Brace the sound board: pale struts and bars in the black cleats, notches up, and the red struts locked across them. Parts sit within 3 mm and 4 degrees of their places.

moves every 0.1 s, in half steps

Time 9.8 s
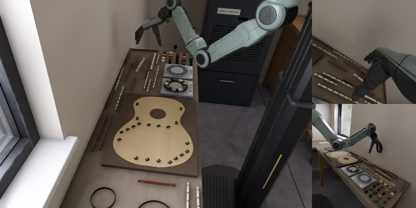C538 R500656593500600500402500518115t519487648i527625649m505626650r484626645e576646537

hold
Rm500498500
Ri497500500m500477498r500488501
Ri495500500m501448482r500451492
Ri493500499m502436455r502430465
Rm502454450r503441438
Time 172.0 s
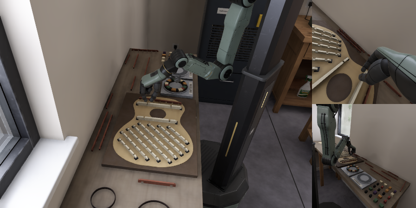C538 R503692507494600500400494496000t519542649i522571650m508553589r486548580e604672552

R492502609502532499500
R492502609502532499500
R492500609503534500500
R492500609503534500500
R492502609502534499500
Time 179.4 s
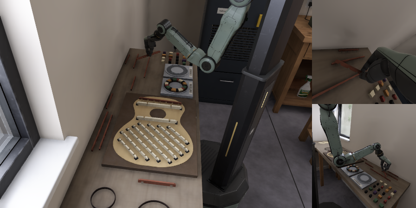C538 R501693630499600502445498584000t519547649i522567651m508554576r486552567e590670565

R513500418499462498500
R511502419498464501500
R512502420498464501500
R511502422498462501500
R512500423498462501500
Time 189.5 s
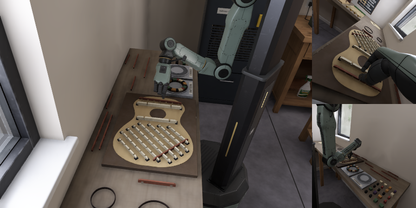C538 R523696520500600499478499403000t520542649i522570650m508553590r486549580e603672554

R498526514
R500516503
hold
hold
R500510500502504499500
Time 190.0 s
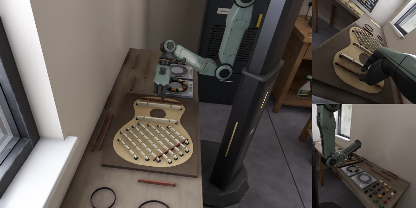C538 R522699521500600500477500403000t520542649i522570650m508553590r486549580e605672554

R500520500502506499500
R500522500501504502500
R500520500501502502500
R500516500500502500500
R500514500
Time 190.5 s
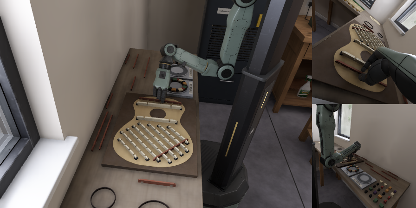C538 R522704521500600501473501404000t520542649i522570650m508553590r486549580e607673554

R500508500
hold
hold
Rt500503500i500498500
Rt499505500i500497500
hold
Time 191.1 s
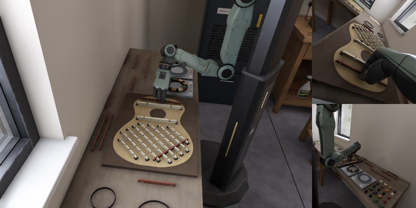C538 R522705520500600500473500404000t519545649i522569650m508553590r486549580e608673554

Rt500504500i501496500
Rt500501500i500499500
Rt501504498i501496498m500500498r500500498
Rt501507497i501493497m500499496r500500496
hold
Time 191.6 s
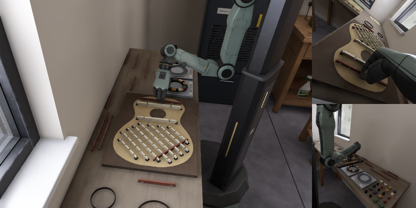C538 R522705520500600500473500404000t520547648i522568650m508552587r486549577e608673554

Rm500500496r500500496
Rm500500496r500500497
R500496500m500500496r500500497
R500490500m500500496r500501497
R500482500
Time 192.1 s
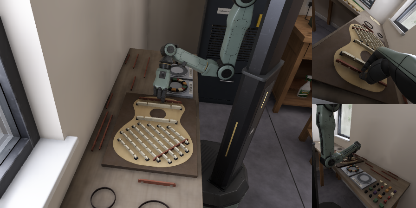C538 R522703521500600501473501404000t520547648i522568650m508552581r486549572e607673554

R500474500m500500496r500501497
R499466488500498500500
R500460467500492500500m500500497r500501497
R502464443499486498500
R501474419497480500500m500501498r500501498
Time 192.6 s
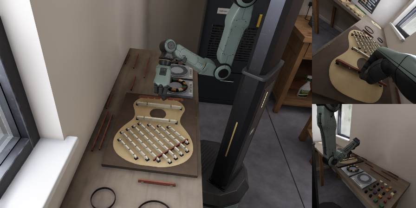C538 R523694511500600500481500402000t520547648i522568650m508553577r486551568e602672554

R502486403497474500500
R502494398497470500500
R502498398496468501500
R504500399496466501500
R504502399494466499500
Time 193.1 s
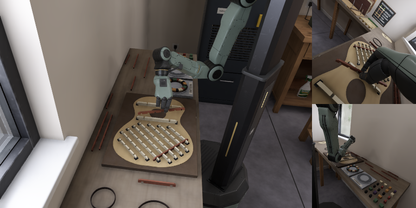C538 R523693483500600499511499401000t520547648i522568650m508553576r486551568e588670546

R502502400494466499500
R501500399494466499500
R502500398494468499500
R501504399494470499500
R502508400494472499500
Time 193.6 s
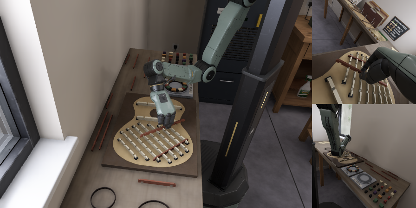C538 R523694455502600496541496409000t520547648i522568650m508553576r486551568e574664532

R502514410497476500500
R500522427497482500500
R501528452497488500500
R500530480
R499522496
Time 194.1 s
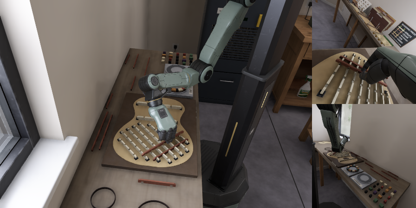C538 R524700441503600496552495414000t520547648i522568650m508553576r486551568e567658521

R500510500
hold
hold
hold
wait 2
R498500501
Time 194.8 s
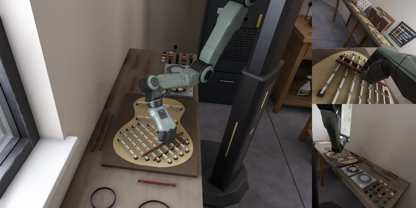C538 R524701441503600495551494414000t520547648i522568650m508553576r486551568e567658521

hold
hold
hold
R498498501497500500500
R498498501496498501500
R500498503
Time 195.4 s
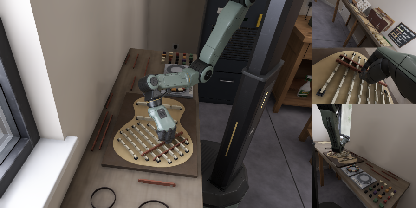C538 R523701441502600493552493415000t520547648i522568650m508553576r486551568e567659522

R500500503497500500500
R500504500
R500510500500500500500
R502510499
R503508498
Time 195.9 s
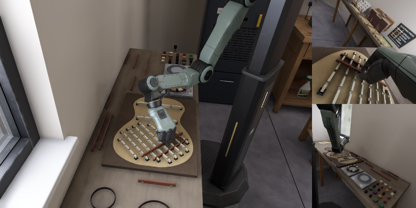C538 R523702441502600492552492415000t520547648i522568650m508553576r486551568e568659522

R503506498
R502506499
R500508500
R500508500
R500506500
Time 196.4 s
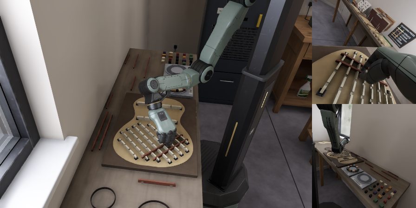C538 R524705440502600492552492415000t520547648i522568650m508553576r486551568e568659522

hold
hold
Rt501504499i501495499
Rt500501500i500498500
Rt500499500i500501500
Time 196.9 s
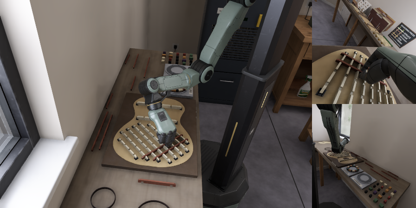C538 R524705440502600492552492415000t519547648i522569650m508553576r486551568e568659522

hold
Rt500499500
Rt500498500i500501500
Rt500496500i499503500
Rt500496500
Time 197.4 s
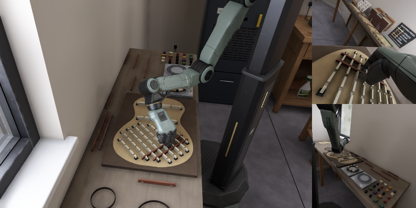C538 R524705440502600492552492415000t519545648i521571650m508553576r486551568e568659522

Rt500496500
Ri500499499
R500498500t500497501i500499500
R500494500
R500486500m500500502r500500501
R500478500t500499500i500501500m500500505r500498506
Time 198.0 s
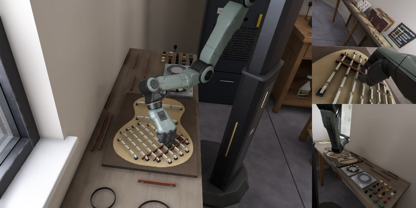C538 R524703440502600492552492415003t519540648i521572650m508553576r486551568e568659522

R500472503m500499505r500499506
R497464522500506500500i500501500m499499509r500499507
R492458549500514500500i500501500r500499506
R489466578500520500500t501499500m500501505r500499505
R487480598502526499500m500500503r500499503
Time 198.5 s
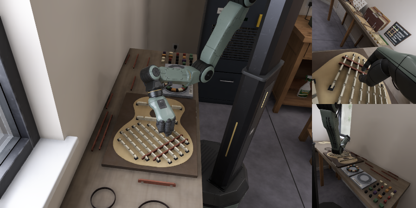C538 R522694450501600492544492410004t519540648i521573650m508552587r486549578e571662528

R486492607502532499500t500499500m500500503r500500502
R486498607502534499500
R484502605504534499500
R484502605504536499500
R485502602503538500500
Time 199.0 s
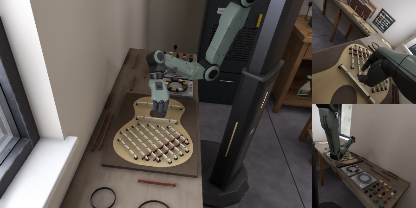C538 R518692480499600493513493401005t519539648i521573650m508552589r486549580e583669544

R486502597503538500500
R486502594503538498500
R487504592503536498500
R486504591503536500500
R487502588503538500500
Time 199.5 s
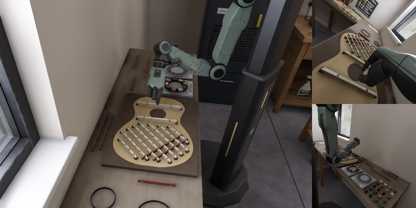C538 R514693506498600494477494403005t519539648i521573650m508552589r486549580e595672552

R487502588504538499500
R487502588504538499500
R487502585502538499500
R487502585502536499500
R485502587504536499500
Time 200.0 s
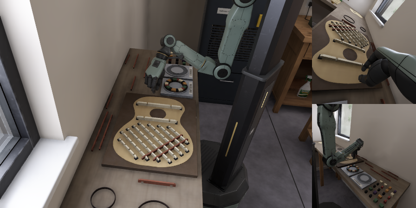C538 R511693529497600495445495417005t519539648i521573650m508552589r486549580e604672554

R487502585504538499500
R487502585503538498500
R485502587502538499500
R484502588502538499500
R487502588503538498500
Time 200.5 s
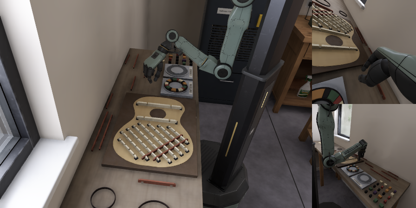C538 R508693553497600497419496442005t519539648i521573650m508552589r486549580e606673555

R486502591504538499500
R485500592503538500500
R485500592502538499500
R486502597503538498500
R484502601503538498500
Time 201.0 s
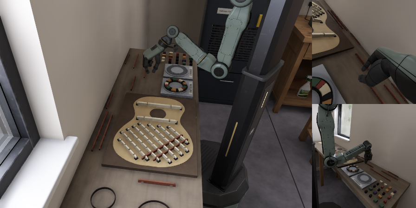C538 R504693579498600499403498474005t519539648i521573650m508552589r486549580e603672556

R483502603502536499500
R483504606502536499500
R482506609502536499500
R483514606502534499500
R484524601502530499500
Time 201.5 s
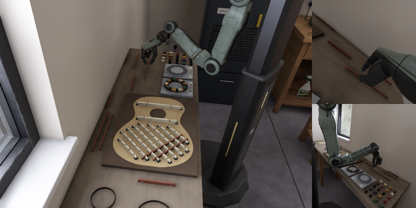C538 R500695607499600499400499508005t519539648i521573650m508552589r486549580e595671564

R485534587502526499500
R489538568502520499500
R495538539503512500500
R498532517
R500518503
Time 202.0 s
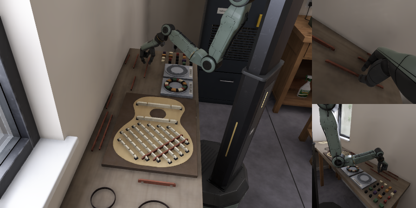C538 R498704622500600499403500522005t519539648i521573650m508552589r486549580e592670568

R500506500
hold
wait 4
R502500499
hold
hold
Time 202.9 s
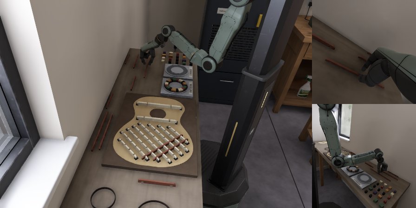C538 R498705622499600500403500523005t519539648i521573650m508552589r486549580e592671567

hold
R500512503502502499500t500503500i500498500
R501524504t500502500r500500499
R502526503t500503499i500497499m500500497r500500497
R501520502t500501500i500499500m500501500r500499500
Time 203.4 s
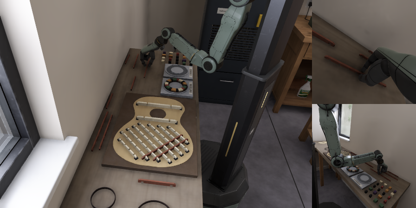C538 R498709623500600500403500523001t520542648i521571649m508552588r486549578e593671567

R500512500t500502500i500498500m500500499r500500501
Ri500498500m500500498r500500498
Rt500502500m500500496
Rt500502499i500498499m500500496r500500496
Rt500499501i500502501m500500503r500500503
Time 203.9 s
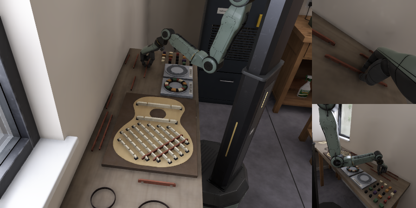C538 R498710623500600500403500523000t520544648i522568649m508553585r486548576e593671566

Rt500498501m500499504
Rt500499501m500500504
Rt500503500i500498500m500500502
Rt500506500i500496500
Ri500495500
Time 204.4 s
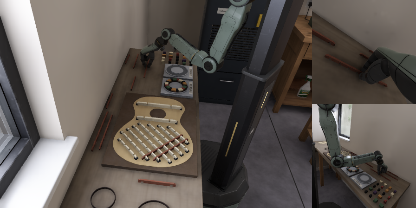C538 R498710623500600500403500523000t520545649i522568650m508552590r486548580e593671566

Rt500501500i500498500
Rt501504498i501496498m500500499r500500499
Rt501508497i501493497m500499496r500500496
hold
Ri501493498m500500496r500500496
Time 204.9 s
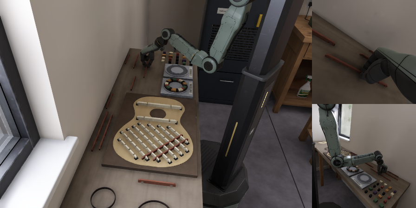C538 R498710623500600500403500523000t520546648i522567650m508551586r486549576e593671566

Rm500500496r500500497
R500498500m500500496r500500497
R500494500m500500496r500501497
R500486500
R500478500m500500496r500501497
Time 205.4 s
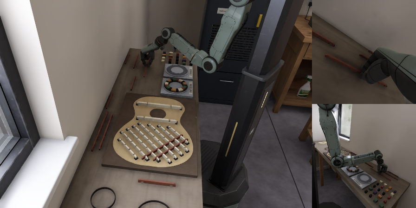C538 R498708623500600500403500523000t520546648i522567650m508552581r486549572e593671566

R500470497500498500500
R501458479500494500500m500500497r500501497
R503452455500488500500m500501498
R504452429500478500500
R508458411499472498500m500502498r500501499
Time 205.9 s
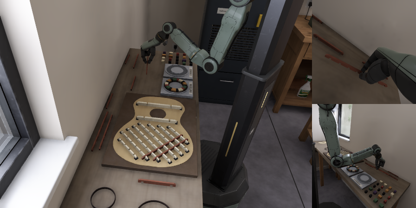C538 R499696611500600501401500511000t520546648i522567650m508553577r486551568e593671565

R509470400499468498500
R508484396498466501500
R508492396498464501500
R508498396497462500500
R506500400497462500500
